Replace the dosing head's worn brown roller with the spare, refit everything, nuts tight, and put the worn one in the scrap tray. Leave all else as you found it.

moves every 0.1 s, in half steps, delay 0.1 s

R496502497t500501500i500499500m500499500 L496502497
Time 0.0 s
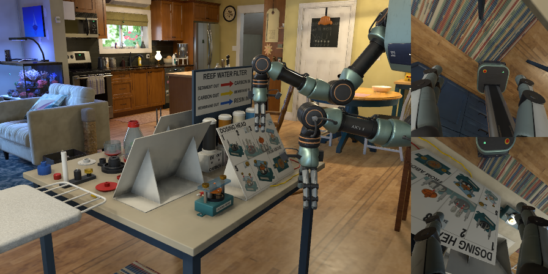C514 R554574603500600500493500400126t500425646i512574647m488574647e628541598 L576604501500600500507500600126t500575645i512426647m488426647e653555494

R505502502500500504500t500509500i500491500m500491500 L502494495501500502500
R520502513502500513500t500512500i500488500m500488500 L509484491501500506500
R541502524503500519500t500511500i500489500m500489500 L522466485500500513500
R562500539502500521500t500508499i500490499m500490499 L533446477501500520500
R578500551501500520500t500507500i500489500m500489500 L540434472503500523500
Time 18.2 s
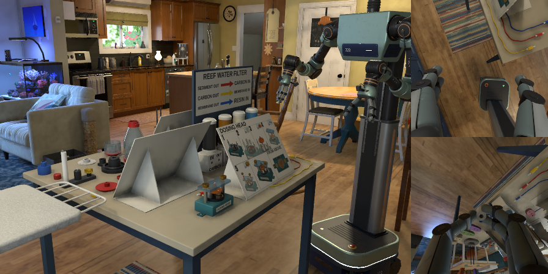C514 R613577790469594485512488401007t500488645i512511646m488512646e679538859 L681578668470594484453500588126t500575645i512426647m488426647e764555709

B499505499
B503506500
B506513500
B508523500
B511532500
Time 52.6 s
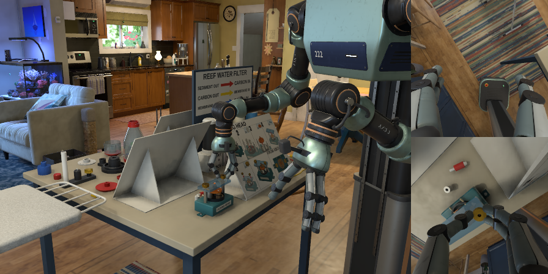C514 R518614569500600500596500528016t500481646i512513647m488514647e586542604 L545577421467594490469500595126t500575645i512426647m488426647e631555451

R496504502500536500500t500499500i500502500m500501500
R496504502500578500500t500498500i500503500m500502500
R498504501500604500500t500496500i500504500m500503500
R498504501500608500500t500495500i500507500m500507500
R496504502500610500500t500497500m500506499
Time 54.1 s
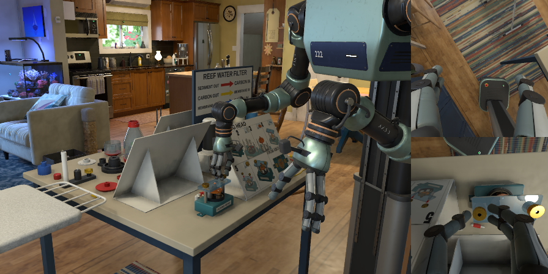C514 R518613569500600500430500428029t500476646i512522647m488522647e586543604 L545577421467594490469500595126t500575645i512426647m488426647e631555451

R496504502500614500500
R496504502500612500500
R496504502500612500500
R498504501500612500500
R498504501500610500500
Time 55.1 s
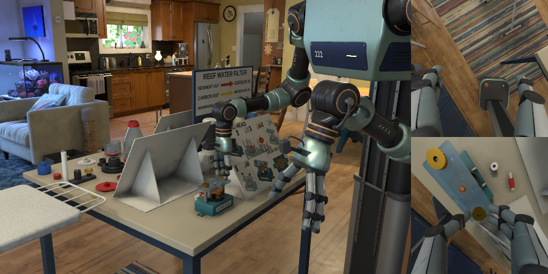C514 R518614569500600500476500597029t500476646i512522647m488522647e586542604 L545577421467594490469500595126t500575645i512426647m488426647e631555451

R498504501502590499500
R498504501502546499500
R496504502500514500500
R496504502
hold
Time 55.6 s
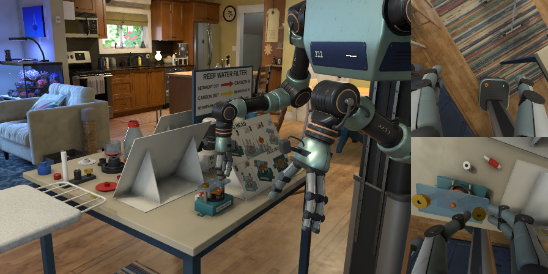C514 R518614569500600500538500593029t500476646i512522647m488522647e586542604 L545577421467594490469500595126t500575645i512426647m488426647e631555451

Rt500506500i500495500m500494500
hold
Ri500495500m500494500
Rt500500499i500495500m500494500
Rt500499499i500495500m500494499
Ri500495500m500494499
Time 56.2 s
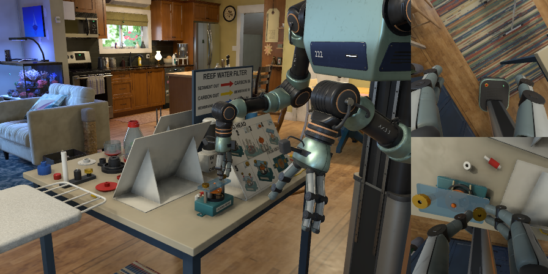C514 R518613569500600500537500593020t500480646i512517647m488516647e586542604 L545577421467594490469500595126t500575645i512426647m488426647e631555451

Ri500495500m500499499
Ri500495500
Rt500504499i500498499m500497499
Rt500509497i500495497m500492497
Rt500512496i500493496m500490497
hold
R497502499500478500500t500510497
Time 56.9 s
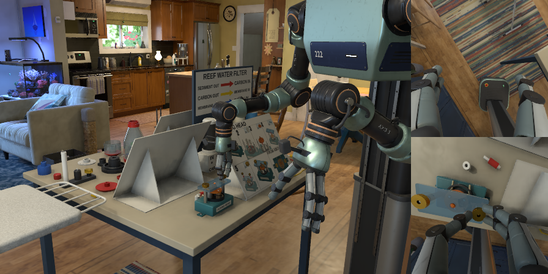C514 R518614570500600500537500593016t500480645i512513646m488513646e586542604 L545577421467594490469500595126t500575645i512426647m488426647e631555451

R497502499500434500500
R498502501499400498500i500492497
R498502501499388498500
R498504501500388500500t500511496i500491497m500490496
R498502501500386500500t500510496i500492497m500491496
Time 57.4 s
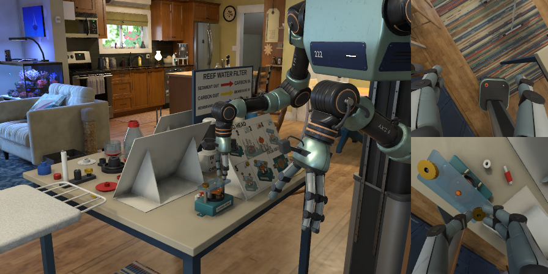C514 R518614569500600500475500597016t500480645i512513646m488513647e586543604 L545577421467594490469500595126t500575645i512426647m488426647e631555451

R498502501499386498500t500512496i500491497m500490496
R498504501499386498500t500513495i500489496m500488496
R499502503500386500500t500514495
R499502503500388500500
R499504503499386498500m500488495
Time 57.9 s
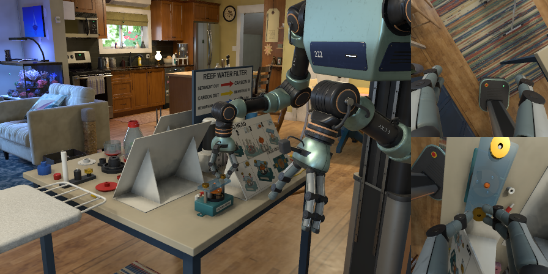C514 R518613569500600500403500525015t500480645i512513646m488513647e586543604 L545577421467594490469500595126t500575645i512426647m488426647e631555451

R497502504499386498500
R497502504500386500500
R497504504500386500500
R497502504500390500500
R497502504502388499500
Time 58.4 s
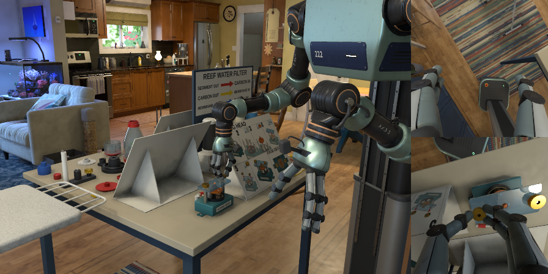C514 R518613569500600500440500420015t500481645i512513646m488513647e586542604 L545577421467594490469500595126t500575645i512426647m488426647e631555451

R497504504502384499500
R496502504500384500500
R496502504500388500500
R496502504500388500500
R495502503500386500500
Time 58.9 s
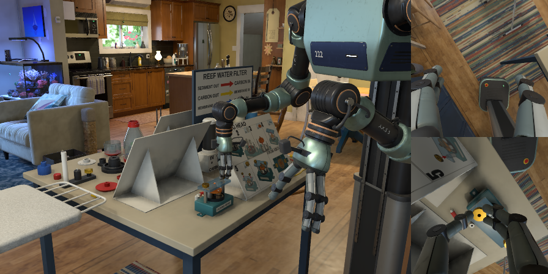C514 R518613569500600500532500405015t500481645i512513647m488513647e587542604 L545577421467594490469500595126t500575645i512426647m488426647e631555451

R495504503500386500500
R495502503500388500500
R495502503500388500500
R496502502500386500500
R496502502500402500500
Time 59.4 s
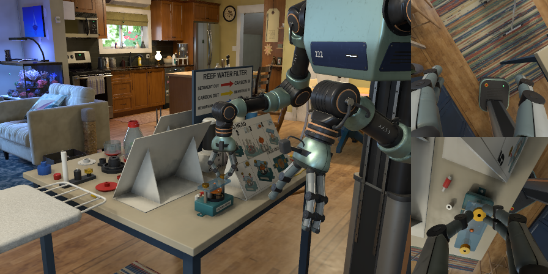C514 R518613569501600500600499492015t500481645i512513646m488513647e586542604 L545577421467594490469500595126t500575645i512426647m488426647e631555451

R496502502500442500500
hold
hold
R496504500500504500500t500512495i500490496m500488495
R496504500500514500500t500505498i500495498m500495498
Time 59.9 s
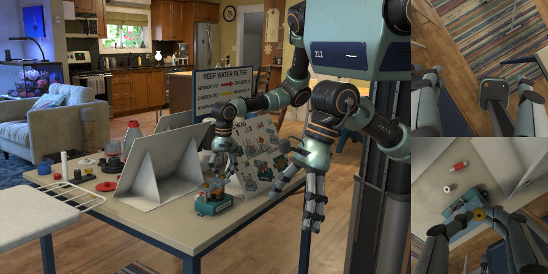C514 R518613569501600500596499528015t500481645i512513646m488513647e586542604 L545577421467594490469500595126t500575645i512426647m488426647e631555451

R496502502501552502500t500499500i500501500m500501500
R496502502501592502500t500498500i500502500m500502500
R496504500500608500500t500497500i500503500m500502500
R496504500499610498500t500496500i500504500m500503500
R496504502500614500500t500496500i500508500m500507499
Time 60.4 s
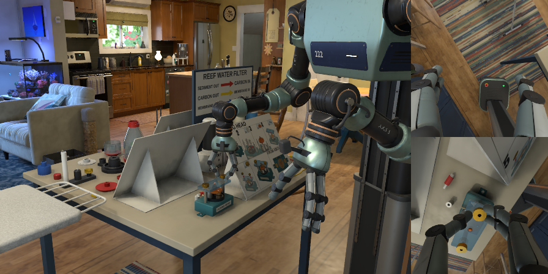C514 R518613569500600500596500471020t500479645i512515647m488517647e586542604 L545577421467594490469500595126t500575645i512426647m488426647e631555451

R496504502500612500500t500499500i500508499
R498504501500612500500i500505500m500504500
R498504501500612500500i500502500
R498504501500612500500
R498504501500612500500
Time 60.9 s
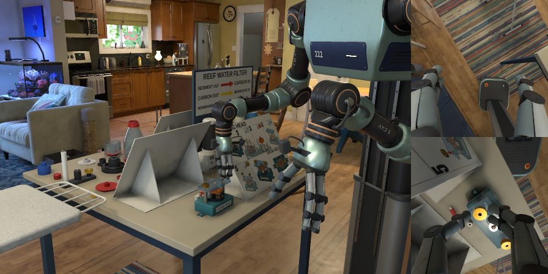C514 R518613569500600500520500402030t500476645i512523646m488523647e586542604 L545577421467594490469500595126t500575645i512426647m488426647e631555451

R496504502500612500500
R496504502500612500500
R496504502500614500500
R498504501500612500500
R498504501500612500500
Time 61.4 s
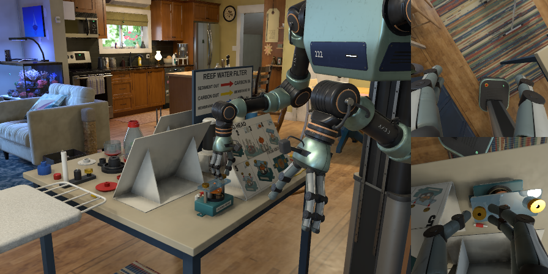C514 R518613569500600501424500435030t500476645i512523646m488523647e586542604 L545577421467594490469500595126t500575645i512426647m488426647e631555451

R498504501500610500500
R496504502500610500500
R496504502498612501500
R496504502500612500500
R498504501500612500500
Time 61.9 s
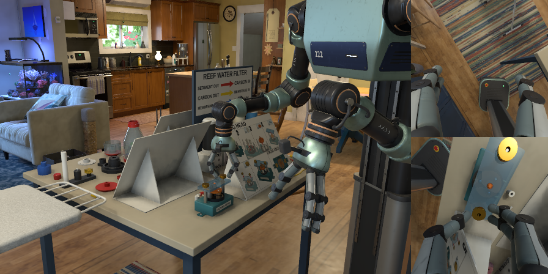C514 R518613569500600500410500544030t500476645i512523646m488523647e586542604 L545577421467594490469500595126t500575645i512426647m488426647e631555451

R498504501500614500500
R499504503500614500500
R496504502500612500500
R496504502500610500500
R496504502500608500500
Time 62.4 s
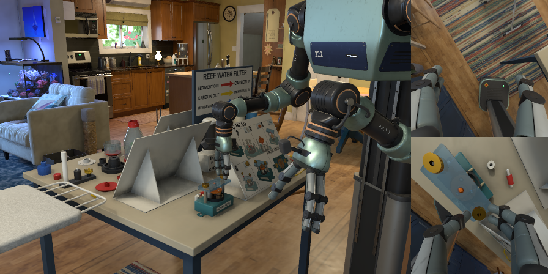C514 R518613569500600500494500600030t500476645i512523646m488523647e586542604 L545577421467594490469500595126t500575645i512426647m488426647e631555451

R496504502500574500500
R498504501500530500500
hold
hold
Rt500502500i500498500m500496499
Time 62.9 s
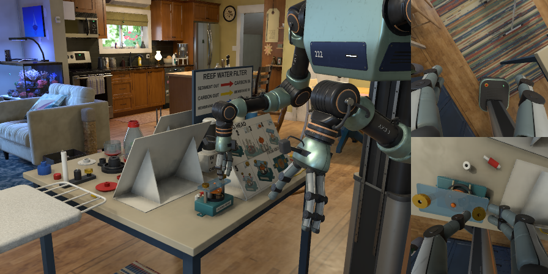C514 R518613569500600500538500593030t500476645i512523646m488523647e586542604 L545577421467594490469500595126t500575645i512426647m488426647e631555451

Rt500505500i500495500m500494499
hold
Rt500505500i500495500m500495500
R496504502t500499500i500495500m500496500
Ri500495500m500496500
Ri500495500m500495500
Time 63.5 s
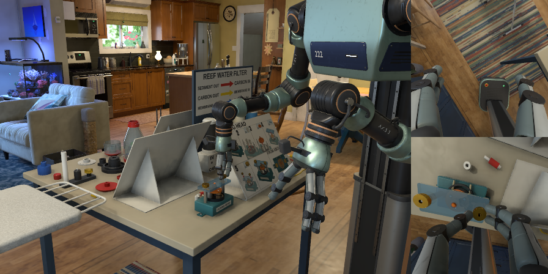C514 R518613569500600500538500593020t500480646i512517647m488516646e586542604 L545577421467594490469500595126t500575645i512426647m488426647e631555451

Ri500495500m500501500
Rt500502499i500499499m500499499
Rt500509497i500495498m500495498
Rt500512496i500493497m500492497
hold
